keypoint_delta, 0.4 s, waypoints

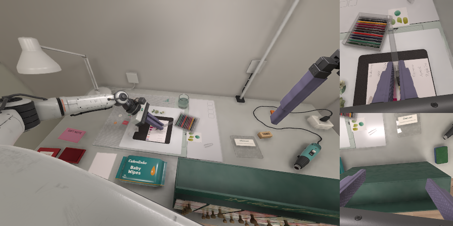R 302 213 149, 0 100 0, 93 0 -36, 128. L -50 563 395, 66 75 -6, -9 1 -100, 11. Base. Head 21 49. Camera 612, 0 75 66, 100 0 0

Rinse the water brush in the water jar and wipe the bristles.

L520498496501499504500499495 B500500500 E500500
